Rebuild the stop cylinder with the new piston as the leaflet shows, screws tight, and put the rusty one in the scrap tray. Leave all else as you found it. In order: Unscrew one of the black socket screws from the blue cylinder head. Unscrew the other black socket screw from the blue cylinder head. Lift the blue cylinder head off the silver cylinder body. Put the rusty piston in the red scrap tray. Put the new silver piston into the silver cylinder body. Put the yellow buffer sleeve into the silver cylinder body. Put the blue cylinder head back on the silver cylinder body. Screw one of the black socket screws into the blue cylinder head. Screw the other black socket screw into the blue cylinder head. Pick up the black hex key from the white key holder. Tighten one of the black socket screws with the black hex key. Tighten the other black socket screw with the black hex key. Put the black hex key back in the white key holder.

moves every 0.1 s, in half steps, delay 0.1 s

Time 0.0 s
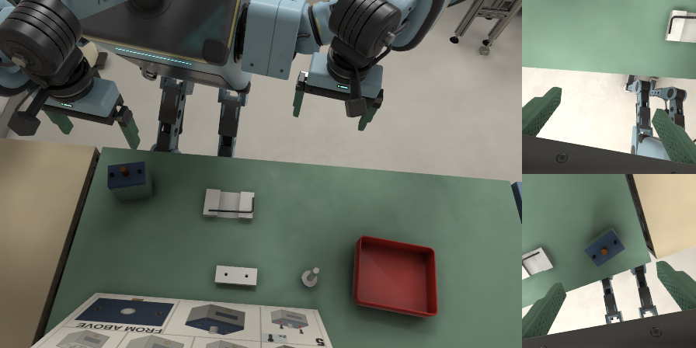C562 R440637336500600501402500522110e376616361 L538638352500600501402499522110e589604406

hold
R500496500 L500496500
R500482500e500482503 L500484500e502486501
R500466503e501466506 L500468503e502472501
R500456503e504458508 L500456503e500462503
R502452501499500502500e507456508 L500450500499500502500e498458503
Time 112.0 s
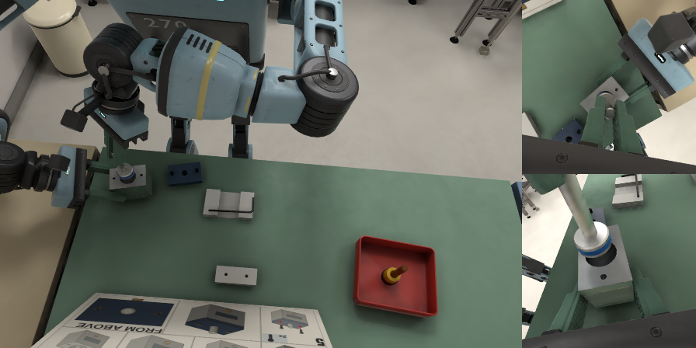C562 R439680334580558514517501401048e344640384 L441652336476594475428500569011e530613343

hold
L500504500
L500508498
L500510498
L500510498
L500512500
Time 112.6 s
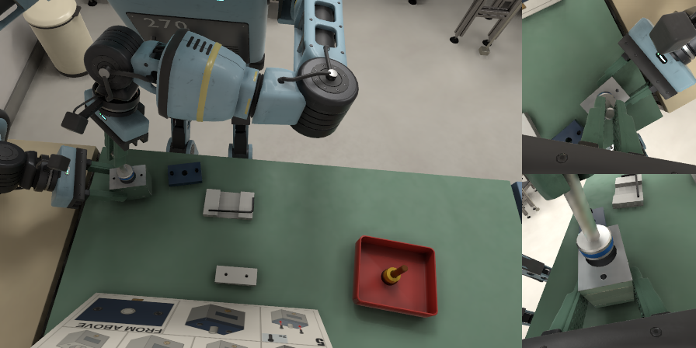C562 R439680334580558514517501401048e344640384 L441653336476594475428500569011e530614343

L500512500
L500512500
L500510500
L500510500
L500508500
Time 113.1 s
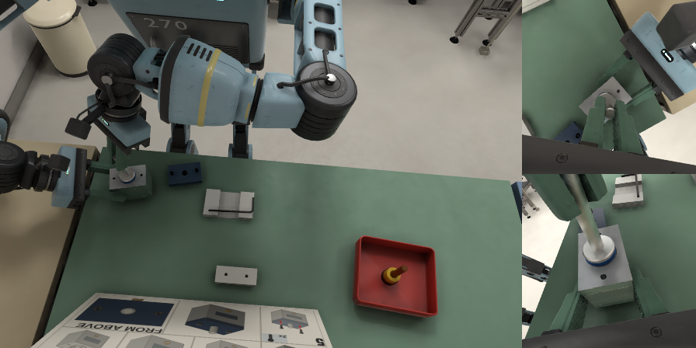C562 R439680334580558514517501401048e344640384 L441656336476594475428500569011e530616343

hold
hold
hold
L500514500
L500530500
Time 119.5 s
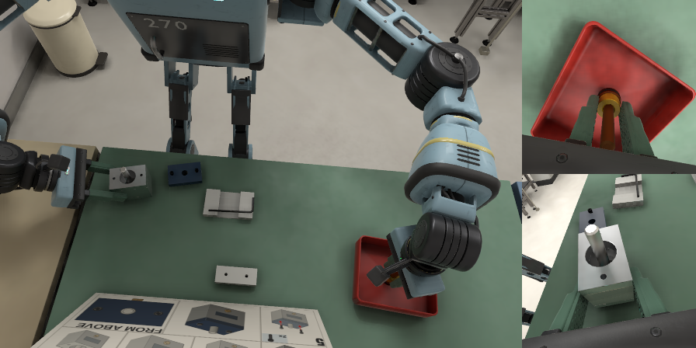C562 R439680334580558514517501401048e344640384 L572677289500600500483500598026e588623364

L500426500
L496408502e496458496
L478406507e494456496
L455418514e492466494
L425454525e496484498
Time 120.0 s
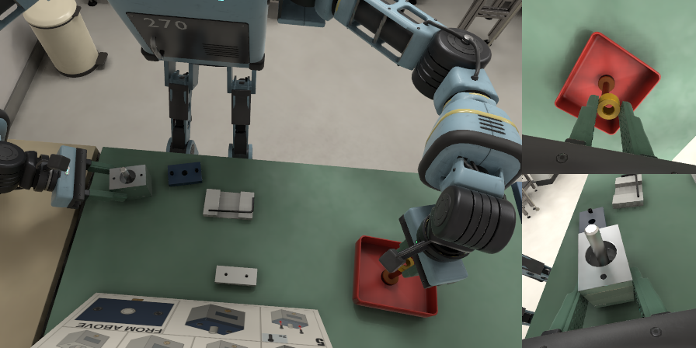C562 R439680334580558514517501401048e344640384 L569655290500600499483501599026e588614364

L401484534e494496494
L392498538e490502492
L393500536e484502487
L392502538e479502483
L390502538500500502500e473498479
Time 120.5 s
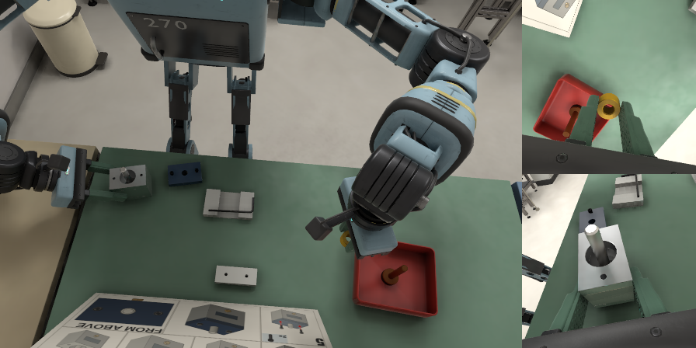C562 R439680334580558514517501401048e344640384 L542651300501600500483500599026e585613362

L390500538
L390502538
L395500536
L393500536
L392500538500500502500e443492470
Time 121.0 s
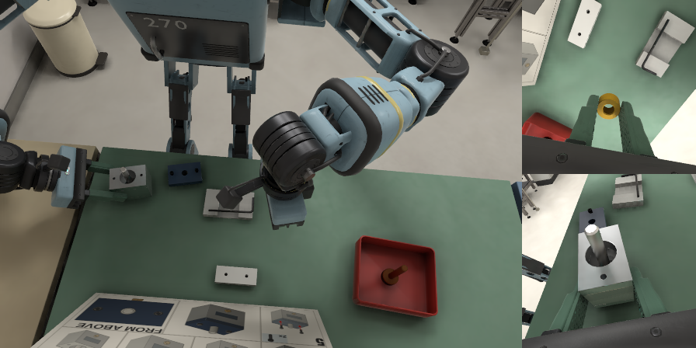C562 R439680334580558514517501401048e344640384 L512651311501600500483500599026e575613355

L392500538
L394498538
L392500538
L392500538e417494477
L392500538e417488483
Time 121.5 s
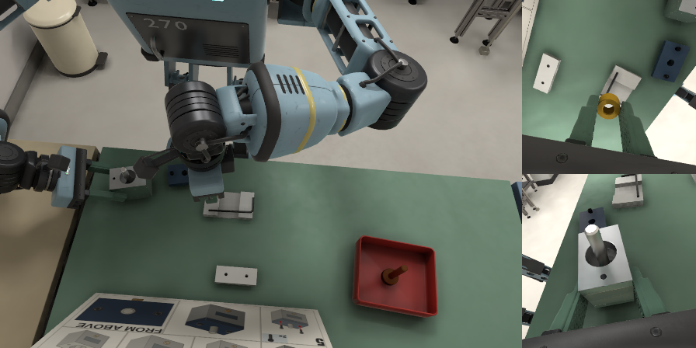C562 R439680334580558514517501401048e344640384 L482651321501600500483500599026e556611346

L392500538
L392500538
L394500538
L401500534498500502500
L417500529
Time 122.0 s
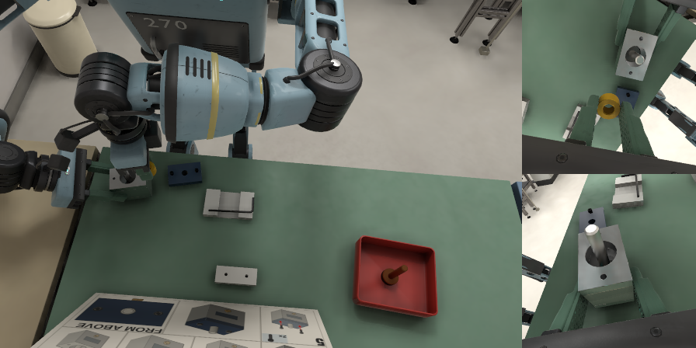C562 R439680334580558514517501401048e344640384 L453651332501600501483499598026e530610343

L441504522e446490508
L465514513e472500505
L486524505e490514500
L498520502e500512498
hold
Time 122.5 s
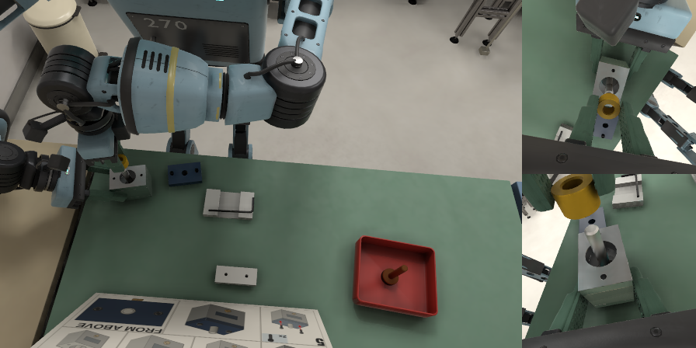C562 R439680334581558514517501401048e344640384 L441655336500600500483500598026e517610345

hold
hold
hold
L500506498
L498510498
L498510500
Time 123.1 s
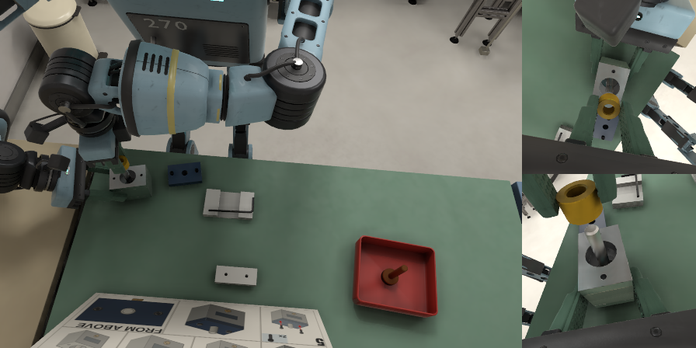C562 R439680334581558514517501401048e344640384 L441656336500600500483500598026e517611344

L498510500
L498512500
L498512500
L500512500
L500512500
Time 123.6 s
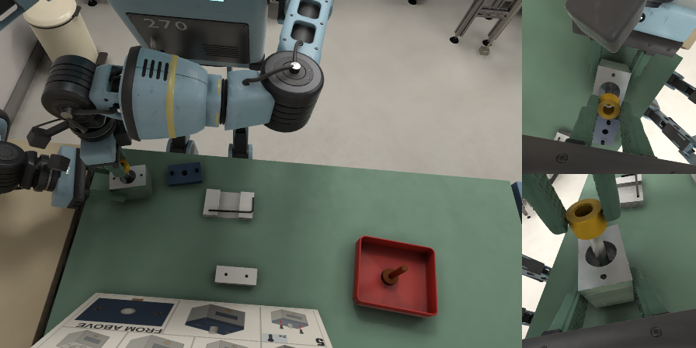C562 R439680334580558514517501401048e344640384 L441659336500600500483500598026e517612344

L500510500
L500506500
hold
hold
L500512500
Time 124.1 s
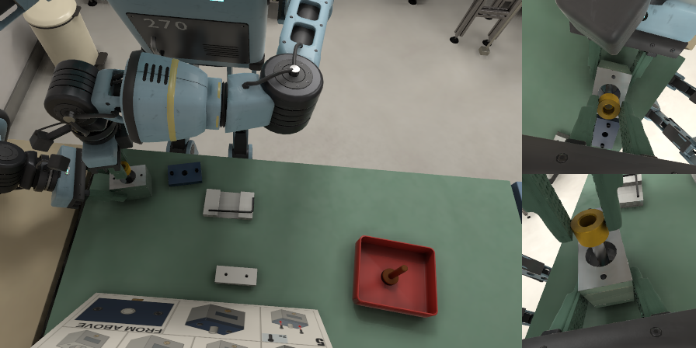C562 R439680334580558514517501401048e344640384 L441661336500600500483500598026e517614344

L502526500
L502532500
L500530502
L500522500
L500514500498500500529
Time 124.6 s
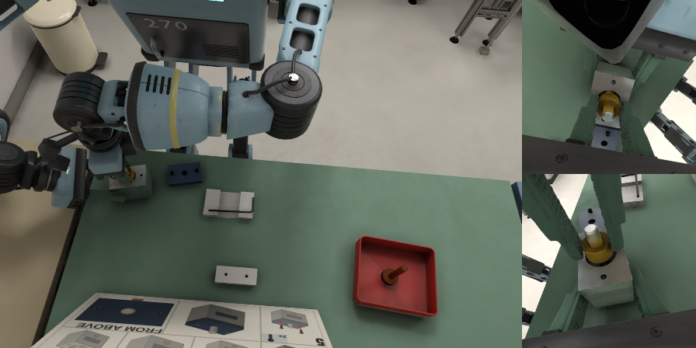C562 R439680334580558514517501401048e343640384 L441667336500600500483500598026e517617344

L500508500
hold
hold
hold
hold
L500480500500500500511
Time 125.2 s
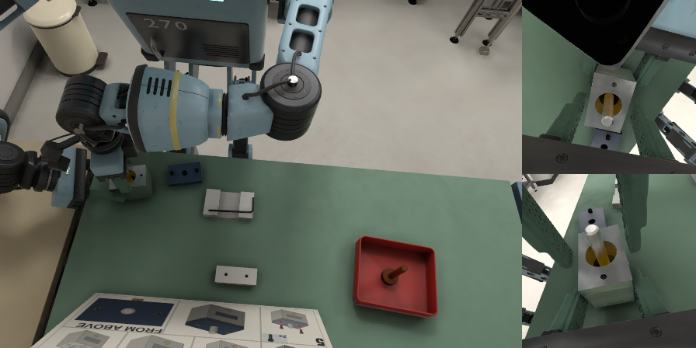C562 R439680334580558514517501401048e344640384 L441669336500600499483501598055e518618344

L502460502
L518450507e518468499
L540450512
L565468521502500500500
L587494527
